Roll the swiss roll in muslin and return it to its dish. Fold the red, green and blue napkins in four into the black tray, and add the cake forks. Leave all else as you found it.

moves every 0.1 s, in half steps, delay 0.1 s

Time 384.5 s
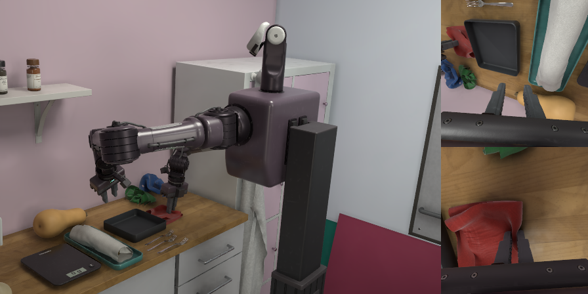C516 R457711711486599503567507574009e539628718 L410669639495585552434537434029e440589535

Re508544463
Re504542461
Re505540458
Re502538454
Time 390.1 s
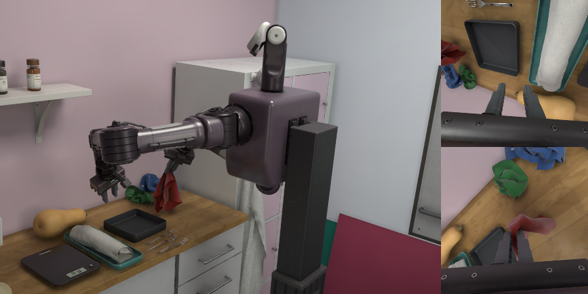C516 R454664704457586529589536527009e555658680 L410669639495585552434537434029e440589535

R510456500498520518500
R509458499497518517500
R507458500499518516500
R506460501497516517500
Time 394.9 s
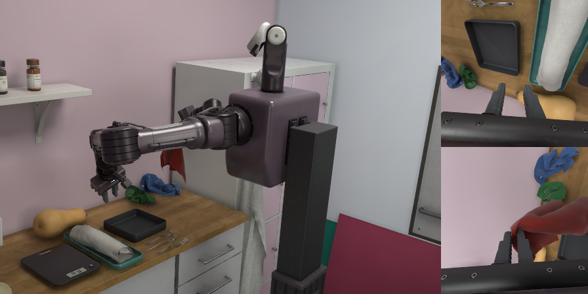C516 R457622702431553550548585478009e559647708 L411668639495585553433537435029e440589534

L521496509509508509500
L524496513511510512500
L528496515514512512500
L530496515514514512500
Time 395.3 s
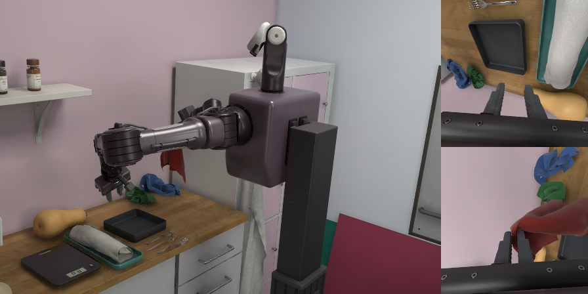C516 R457622702431553550548585478009e559647708 L414668641493581558427536441032e442589532

L533496516515514514500
L535496519518516515503
L538494520519516516500
L541494520517516517500
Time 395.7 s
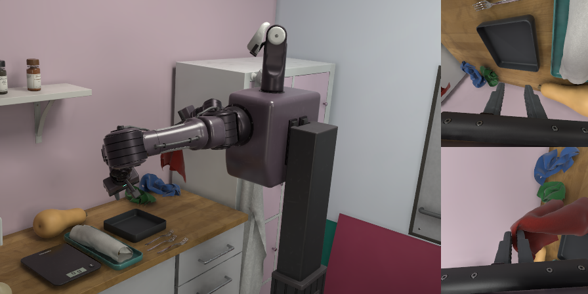C516 R457622702431553550548585478009e559647708 L421668645492573568418534454032e445590529

L541494520519518516500
L541494520519520516500
L541494520520518518500
L542494522520518518500
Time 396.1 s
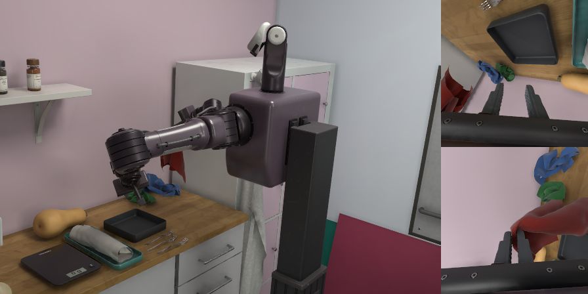C516 R457622702431553550548585478009e559647708 L429667649494562578409528471035e446591528

L543494519519518516500
L543494519519516516500
L541496520517516517503
L540494518516516516500
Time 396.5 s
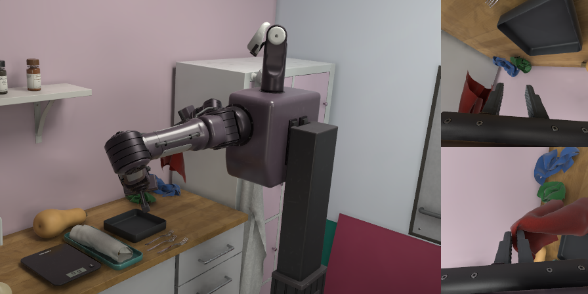C516 R457622702431553550548585478009e559647708 L439666654498548588402517488035e445593529

L538494515516516513500
L535496515515514514500
L531496513514512512500
L527496510512512511504
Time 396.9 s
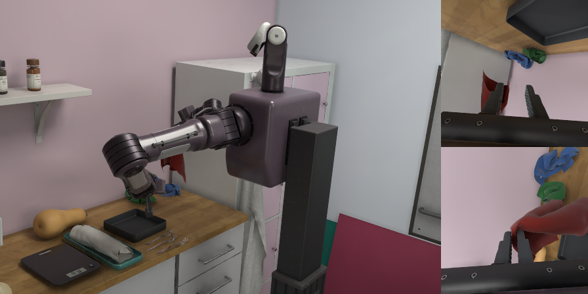C516 R457622702431553550548585478009e559647708 L446665658503539592400508500035e444595531

L524496510509510509500
L519496509507506507500
L515498504505504504500e491500511
L510500503504504502500
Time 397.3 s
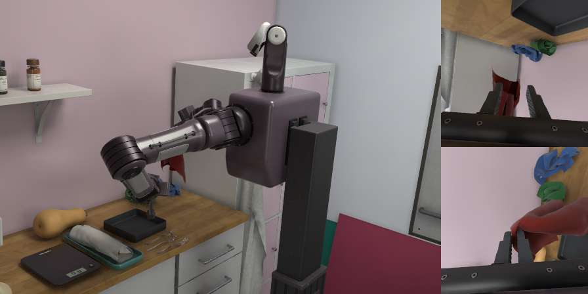C516 R457622702431553550548585478009e559647708 L450664660507532595400501508039e442597533

hold
L504498499
hold
hold
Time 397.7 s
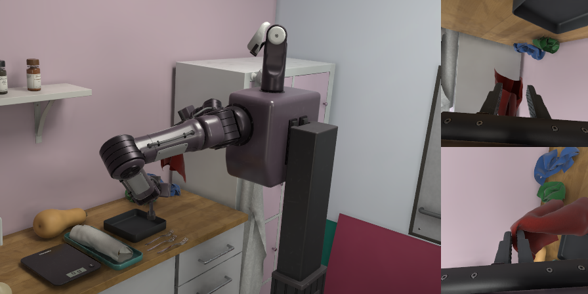C516 R457622702431553550548585478009e559647708 L451664660509530595400500509039e441597534

hold
R504488502e499492498 L503488500e500492503
R504472502e499474498 L503472500e500474503
R504458499e498462497 L503458500e500462503
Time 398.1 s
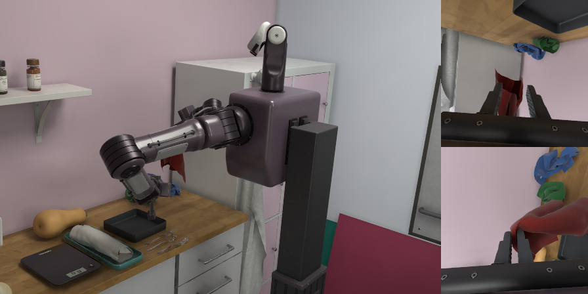C516 R457621702431553550548585478009e559646708 L451663660509530595400500509039e442596534

R504454499e495460496 L503454500e498458501
R504456499e496462498 L504456499e498460501
R503466500e502460503 L503466500e496464505
R503482500e506472505 L503482500e497480507
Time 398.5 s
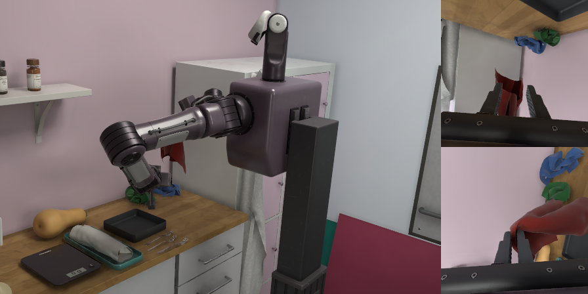C516 R457612702431553550548585478009e558638707 L451654660509530595400500509039e442587534

hold
hold
L503498500
hold
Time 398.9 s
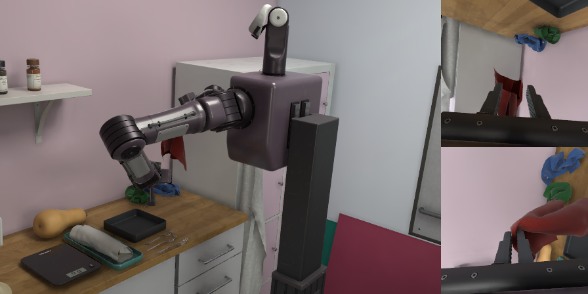C516 R457610703431553550548585478009e559634708 L451652660509530595400500509039e441584534

R504498499
hold
hold
hold
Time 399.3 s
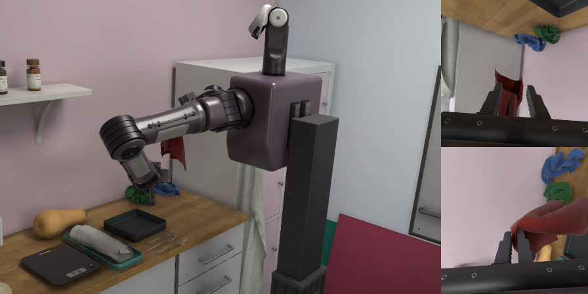C516 R457610702431553550548585478009e559634708 L451652660509530595400500509039e442584534

hold
hold
hold
hold
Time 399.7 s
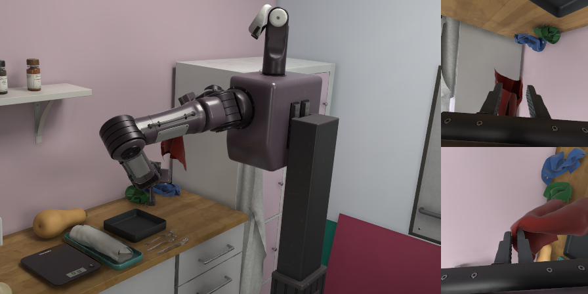C516 R457610702431553550548585478009e559634708 L451652660509530595400500509039e442584534

hold
hold
L504500502
L506500505503500500500
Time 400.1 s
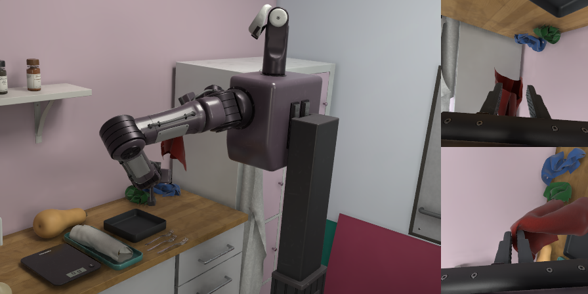C516 R457610702431553550548585478009e559634708 L451652660509530595400500509039e442584534

L509502509506500501500
L512504511507502500500
L513506515509502499500
L514506520510502498500
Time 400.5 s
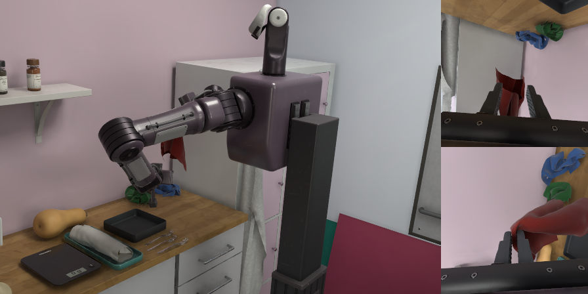C516 R457610702431553550548585478009e559634708 L452653663510526596401500510039e440586536

L517508520513504498500
L519508523516504499500
L521508527518504497500
L522508528518504497500
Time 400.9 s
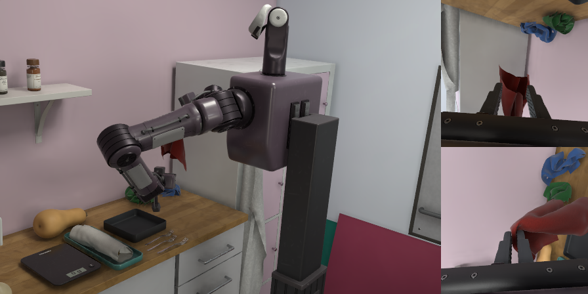C516 R457610702431553550548585478009e559634708 L456655668513515598401500513039e438592543

L522510528518504497500
L523510530518504497500
L522510531518504497500
L522510531519504496500e503546549
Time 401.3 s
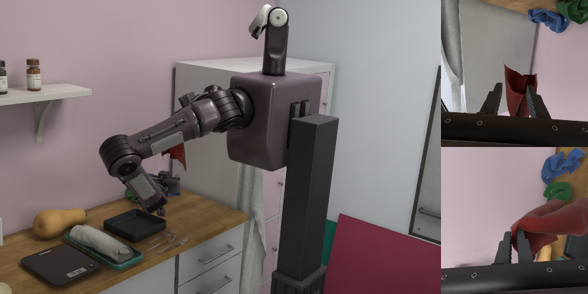C516 R457610702431553550548585478009e559634708 L460657674516501599401501516039e437602551

L525510532519504496500e507548551
L525512532518502497500e513548547
L522510531516502499500
L521508529515504497500
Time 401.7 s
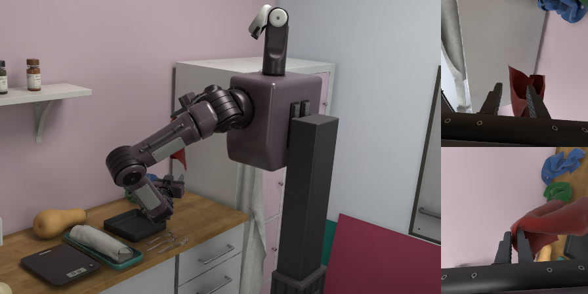C516 R457610702431553550548585477009e559634708 L464660681519487597402501519039e439612562

L521506529513504498500
L520508528512502499500
L517506527510500498500
L517504525509502499500
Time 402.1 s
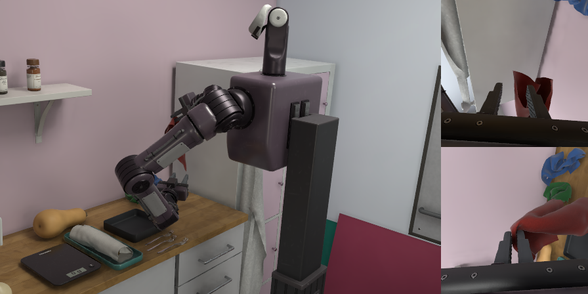C516 R457610703431553550548585477009e559634708 L469662689521476595402500522039e444623572

L513502522
L512502521503500500500
L510500518502500499500
L510496518
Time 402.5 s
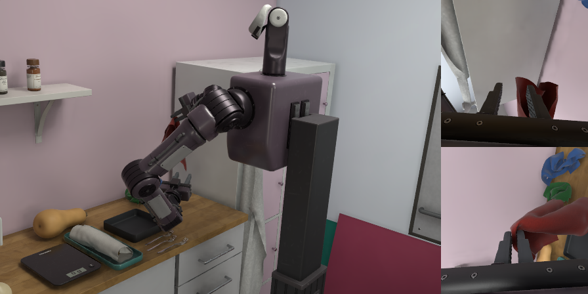C516 R457610703431553550548585477009e559634708 L471663693522473594403500522039e447626575

L508496519
L508494521
L508492521
L508492521
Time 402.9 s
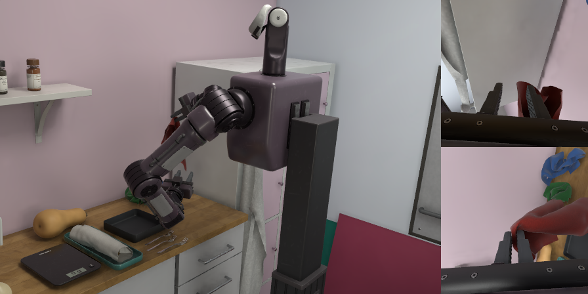C516 R457610703431553550548585477009e559634708 L472662698522473594403500522039e448627578

L507492520e499498523
L505492518
L504492517
L506492515
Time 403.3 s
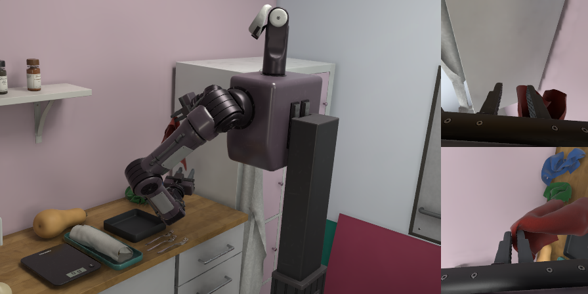C516 R457610703431553550548585477009e559634708 L473660702522473594403500522039e448627582

L504492512
L504492509
L505494507
L503496505
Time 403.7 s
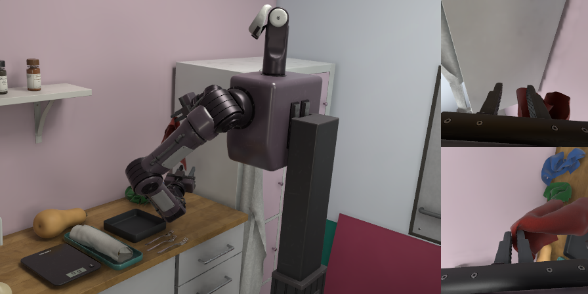C516 R457610703431553550548585477009e559634708 L474659705522473594403500522039e448627584

hold
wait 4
L502498496
hold
hold
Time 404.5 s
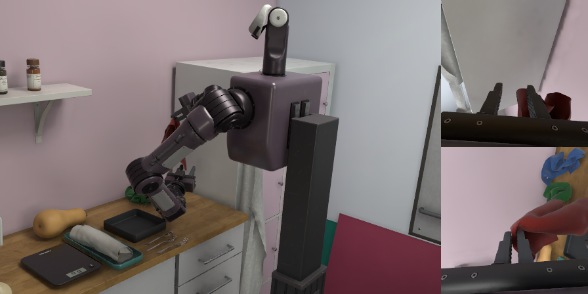C516 R457610703431553550548585477009e559634708 L474659706522473594403500522039e448627585

hold
L502498499500500500493
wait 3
L502500499500500500493
hold
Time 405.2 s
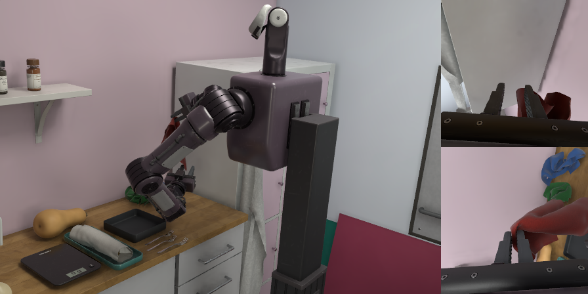C516 R457610703431553550548585477009e559634708 L474659706521473594403500522032e448627584

L502498499501500502493
hold
L503498498500500500493
hold
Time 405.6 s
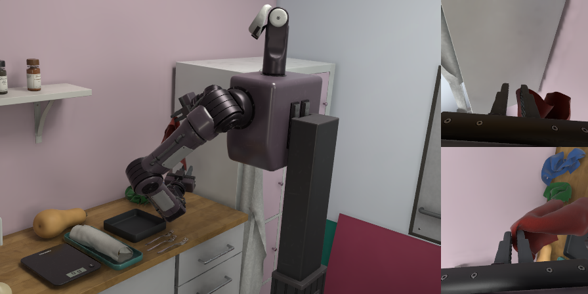C516 R457610703431553550548585477009e559634708 L473659706522473594403499522018e448627585

L502498499500500500496
L502498499
L502498499500500500497
hold
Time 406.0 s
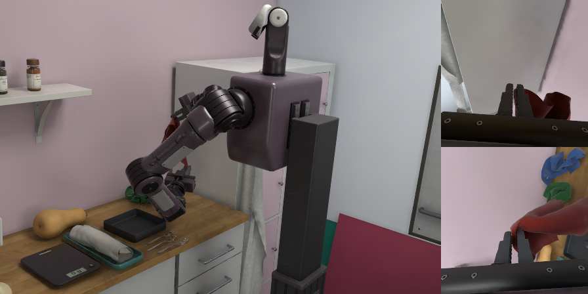C516 R457610703431553550548585477009e559634708 L474659706522473594403500522002e448627584

hold
hold
hold
L502498499500500500504
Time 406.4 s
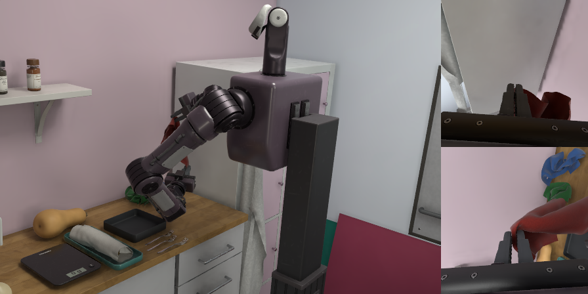C516 R457610703431553550548585477009e559634708 L474659706522473594403500522002e448627584

hold
hold
hold
hold
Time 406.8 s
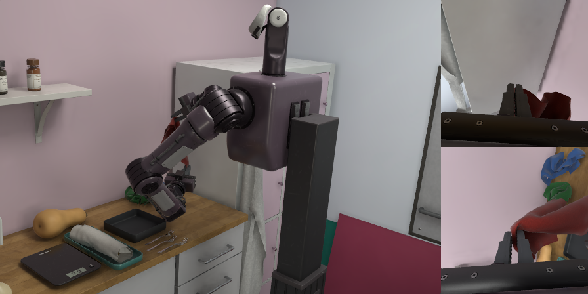C516 R457610703431553550548585477009e559634708 L473659706521473594403500522002e448627584

hold
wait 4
R503500500 L499498496498500501500
R504504502 L496496491496500501500
R508508504 L492492486491502501500
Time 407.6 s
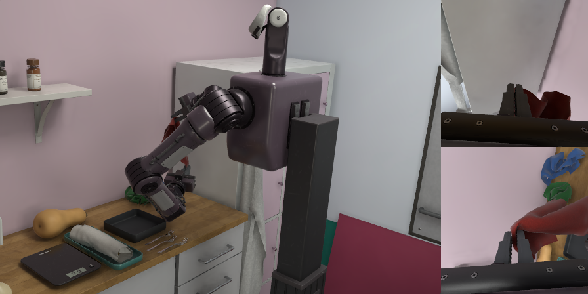C516 R458610703431553550548585477009e560634708 L473658705522474594403500522002e447626583

R509512506498500501500 L489490484488502501500
R509516509 L485486479486502500500
R511518512498500501500 L483484475482502503500
R511520512497500502500 L480482472481502504500
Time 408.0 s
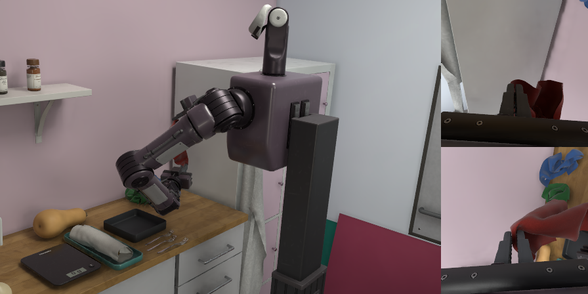C516 R459613705431553549548585477009e563634709 L470656701523483596403502523002e442620579

R511522512 L480482472481500504500
R512522511498500501500 L479480473481500504500
R511524509497500502500 L482480474480500507500e475444468
R509522509 L483480475481500508500e479446473
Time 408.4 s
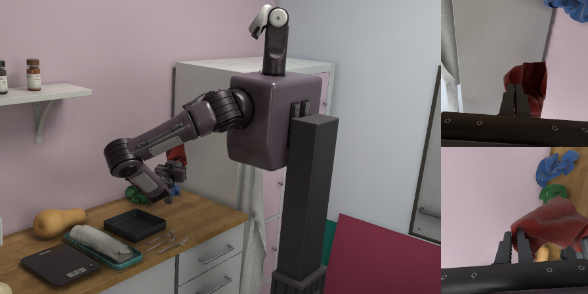C516 R461619708430553548547585475009e570634711 L465652695523499597403502523002e435609570

R507520507498500501500 L483480480484498509500
R508520504497500502500 L485482481484498511500
R506520501497502502500 L487480482483498514500
R504520499498502504500 L486478483483496517500
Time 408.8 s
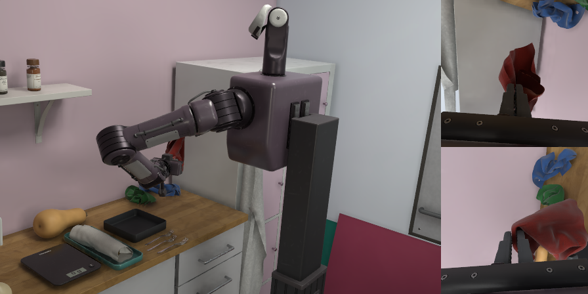C516 R462624709430553547545585473009e576631714 L461648691521514597402497522002e432598563

R506520501496500505500 L484478484482494520500
R507522500495500503500 L484476484479496522500
R508524497493502505500 L484474484478496525500
R508522497493502505500 L481474484477494526500
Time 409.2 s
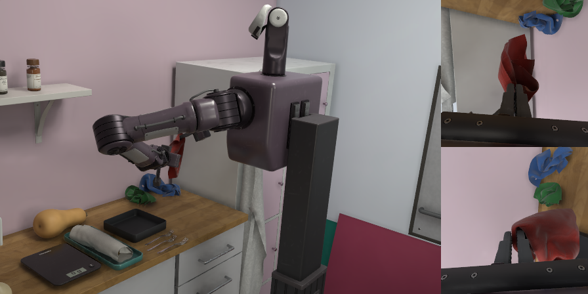C516 R463628709429552547543585470009e580624721 L457643687514531594403485520002e431589557

R509524499495502503500 L480474485475494527500
R508526497495502503500 L481472484476494529500
R508524497493502505500 L481474484476494529500e493460505
R508524494493500505500 L482472485478494528500e493458515
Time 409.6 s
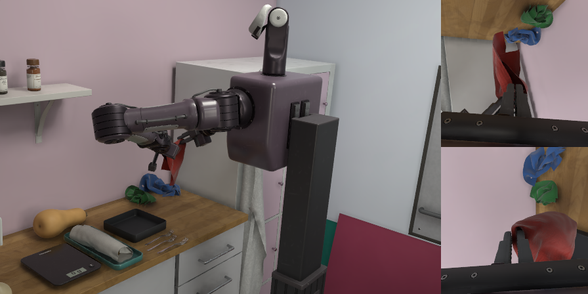C516 R464634709428552546539585465009e582615727 L452638684502549587407469519002e431581553

R508522497495500503500 L484472487478496528500
R508520497495502503500 L484474487478496525500
R508520497495502503500 L484474487480494524500
R508520497495502503500 L485474489482494523500
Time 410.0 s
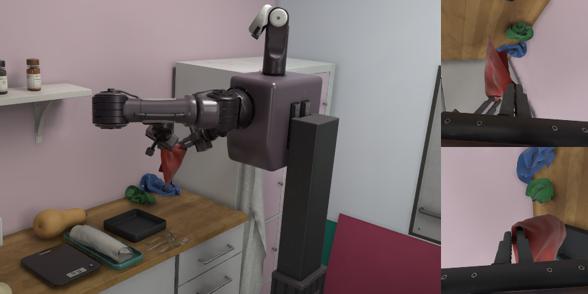C516 R465639709427552544536584461009e583610731 L448632681488561578414454523002e429573557

R507518495495502503500 L488476489483496521500
R505516497497502502500 L490478490487498519500
R505514497498502501500e492490506 L491480491489498515500
R505512497 L494482492492498510500
